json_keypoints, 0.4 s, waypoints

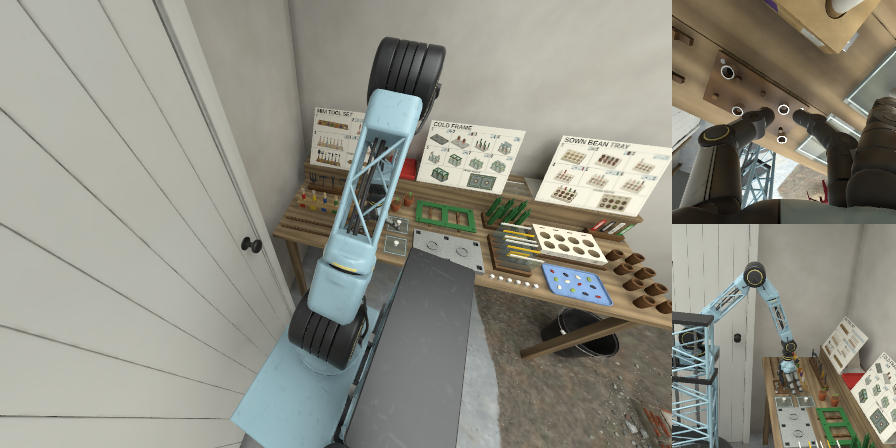R 138 -546 53, 0 0 -100, -75 -66 0, 24, tips 0 -25 176, 30 119 162, 0 22 178, -30 124 157. Base. Head -63 49. Camera -25 133 872, 30 -59 -75, -89 -45 0
{"arm": {"points": [137.0, -546.2, 172.9, 154.0, -531.3, 53.0, 121.0, -560.4, 52.8], "thumb": [0.0, -25.2, 175.7], "index": [30.3, 118.9, 162.0], "middle": [0.0, 22.2, 178.4], "ring": [-30.3, 124.5, 156.6]}, "base": [0.0, 0.0, 0.000], "head": [-1.100, 0.851]}

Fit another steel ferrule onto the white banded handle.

{"arm": {"points": [136.8, -545.7, 152.3, 152.1, -532.9, 32.3, 122.4, -558.9, 32.2], "thumb": [0.0, -22.2, 175.7], "index": [30.3, 124.5, 156.9], "middle": [0.0, 18.2, 178.4]}, "base": [-0.1, 0.0, 0.000], "head": [-1.084, 0.852]}
